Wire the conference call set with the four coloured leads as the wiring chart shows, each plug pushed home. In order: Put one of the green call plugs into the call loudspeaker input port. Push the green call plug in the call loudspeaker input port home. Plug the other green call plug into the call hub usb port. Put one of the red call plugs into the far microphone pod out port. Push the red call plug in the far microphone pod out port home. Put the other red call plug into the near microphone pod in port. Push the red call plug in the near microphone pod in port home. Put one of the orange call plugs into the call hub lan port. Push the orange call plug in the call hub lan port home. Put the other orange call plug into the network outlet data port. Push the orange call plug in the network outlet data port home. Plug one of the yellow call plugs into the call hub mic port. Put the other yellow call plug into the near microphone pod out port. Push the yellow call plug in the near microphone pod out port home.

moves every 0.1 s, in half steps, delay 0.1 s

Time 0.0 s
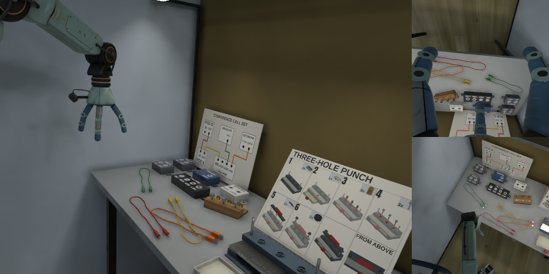C513 R412559507500600499482501598142t500418647i571541647m429541647e382469431

hold
B501501500
B503505500
B507510500
B511514500
B514518500
B517523499
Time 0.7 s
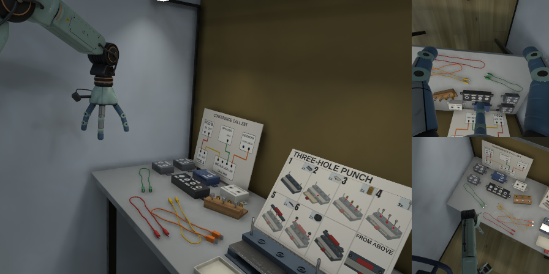C513 R414559513500600499482501598142t500418647i571541647m429541647e385469438

B520527499
B522529499
B524532500
B526535500
B527536499
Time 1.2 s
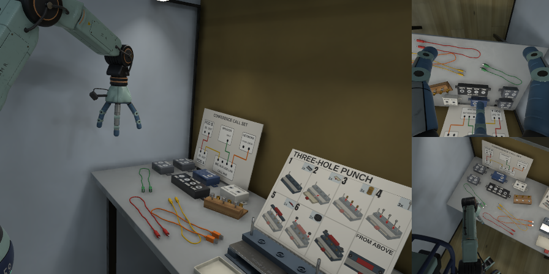C513 R422559528500600499482501598142t500418647i571541647m429541647e392469452

B527536499
B528537499
B527536500
B526536500
B526535499
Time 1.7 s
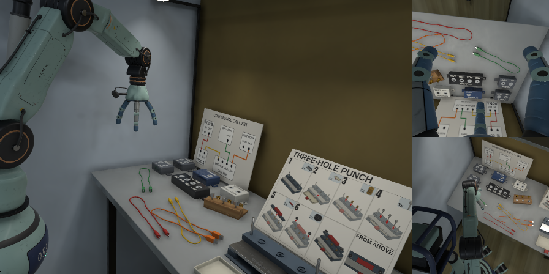C513 R435559553500600499482501598142t500418647i571541647m429541647e406469479

B524532499
B522530499
B520527500
B517523500
B514519500
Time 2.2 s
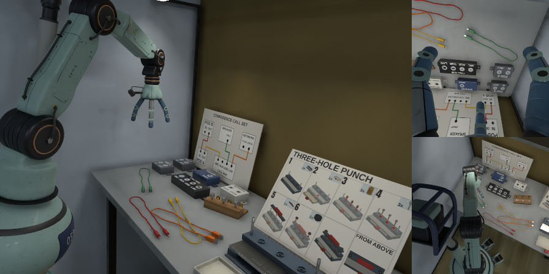C513 R443559570500600499483501598142t500418647i571541647m429541647e413469494

B511514499
B507509500
B504505500
hold
hold
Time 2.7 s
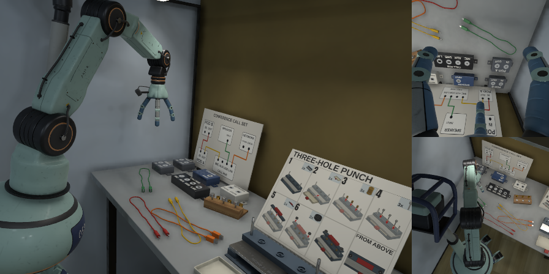C513 R447559578500600499483501598142t500418647i571541647m429541647e417469501

hold
R500514497494500501500t500512500i490494500m510494500
R498532496489500502500
R497546493484500501500t500511499i491495499m509495499
R496550492481500499500t500507499i491495499m509495499
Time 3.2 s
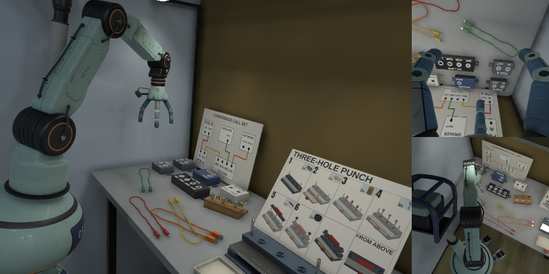C513 R447563576499600494483506598126t500429647i561535647m439535647e418471505

R494552491480498498500t500506500i490495500m510495500
R494550491480498498500t500505500i490494500m510494500
R496548492480498498500t500506500i489494500m511494500
R496548492480498498500t500507500i490494500m510494500
R496546492480498498500t500508500i490494500m510494500
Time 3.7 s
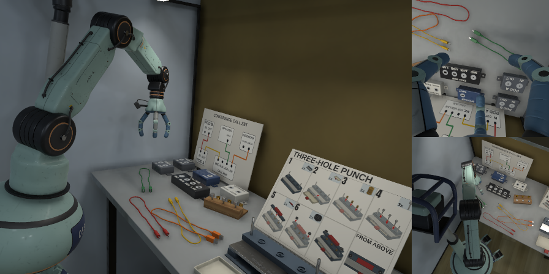C513 R446576574501597476482523595101t500437647i549528647m451528647e420477514

R496546492479500495500t500508500i490494500m510494500
R496546492479498495500t500509500i490494500m510494500
R496546492481498496500t500509500i490494500m510494500
R496546492480498493500t500509500i490494500m510494500
R494544491480498493500t500512500i489494500m511494500
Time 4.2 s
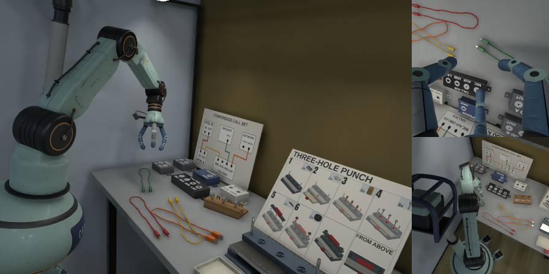C513 R445589571505590457482544588067t500452647i533519647m467519647e421489528

R494546491482498494500t500512500i489494500m511494500
R496548492482496494500t500512500i490494500m510494500
R496550492480496493500t500512500i495497500m505497500
R495552489480496493500t500512500i496498500m504498500
R497554488480498493500t500506500
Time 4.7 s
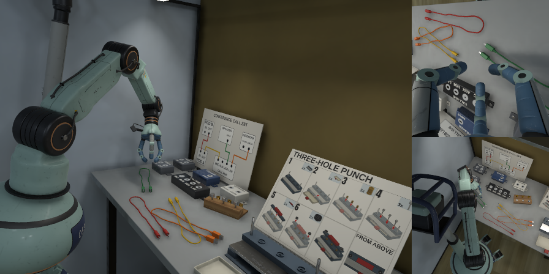C513 R444602568512580441482560578035t500470647i520512647m480512647e421502538

R499554487482498494500t500506497i488493495m512493495
R501546488486500495500t500504500i499499500m501499500
R503532490492500497500t500509497i490494495m510494495
R502518494496500499500t500517493i482490489m518490489
Rt500500501i504502502m496502502
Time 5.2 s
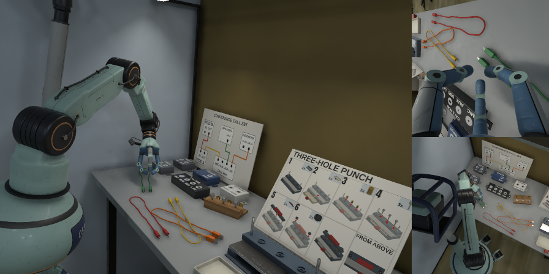C513 R444613565515571431484570569019t500479645i514508645m486508645e421512543

Ri510506505m490506505
hold
hold
hold
hold
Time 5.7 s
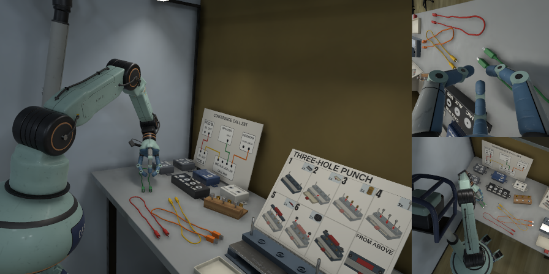C513 R444613564515571431484571569025t500479646i517510647m483510647e421512543

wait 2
R502508494
R508516486
R511524481501498498500
R511530478
R511536485500498500500
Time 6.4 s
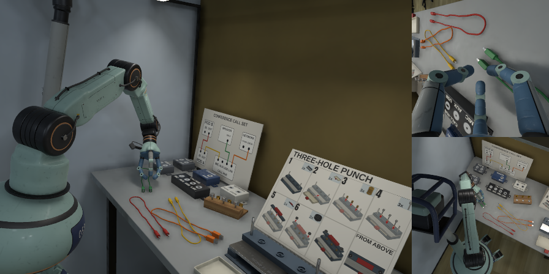C513 R445617562516571431484571569025t500479646i518510647m482510647e422513543

R510536493
R516526499
R518510503
R510502503
hold
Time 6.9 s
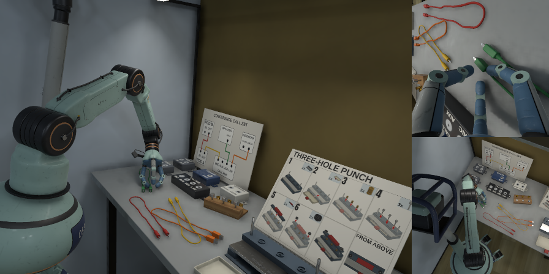C513 R449624560517571431483571569025t500479646i518510647m482510647e425518544

hold
R496498495500504500500
R491496491500508500500
R495500487500512500500
R500506483500512500500
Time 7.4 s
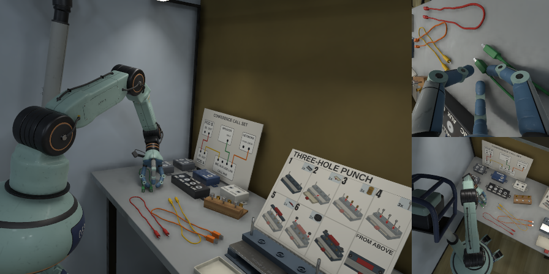C513 R449623559515571431485571569025t500479646i518510647m482510647e425517544

R502510487500508500500
R500510493
R498508499
hold
hold
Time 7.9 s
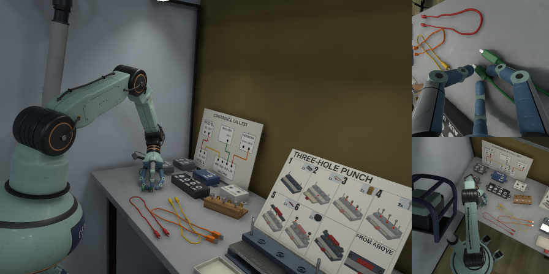C513 R448625556511571430490571570025t500479646i517509646m482509646e427518543

hold
Rt500502500i490495499m510495499
hold
Rm509496499
hold
Ri495499498
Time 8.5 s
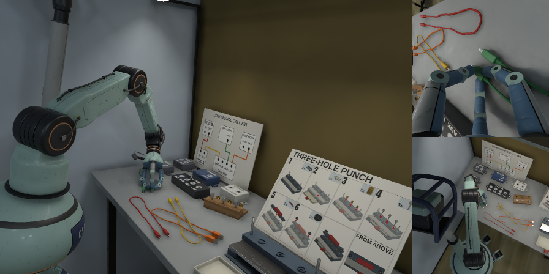C513 R448626556511571430490571570015t500481646i512506647m488506647e427518543

hold
Ri495500498
hold
hold
Ri484493492m516493492
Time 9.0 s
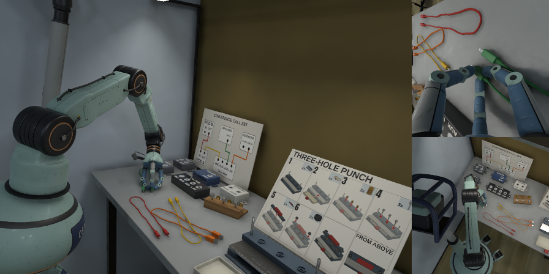C513 R448626556511571430490571570015t500481646i512506647m488506647e427518543

Rm516493491
Rm516494492
Ri485498493m515498493
hold
hold
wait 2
